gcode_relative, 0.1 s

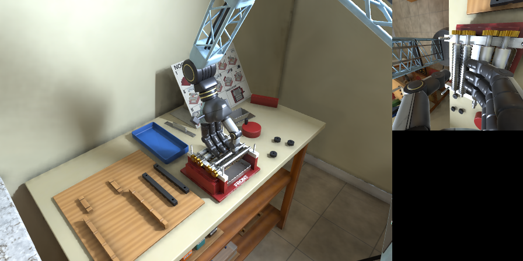R 612 -20 125, -47 9 -88, 86 -16 -48, 33, tips 0 -29 175, 30 27 178, 0 27 178, -30 27 178. Base. Camera 274 587 697, 50 -64 -59, -80 -60 -3

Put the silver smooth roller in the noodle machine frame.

G91 G1 X-4.0 Y0.2 Z0.1 A0.0 B0.0 C0.0 S36.3
M100 (ring) 0.0 1.4 0.8
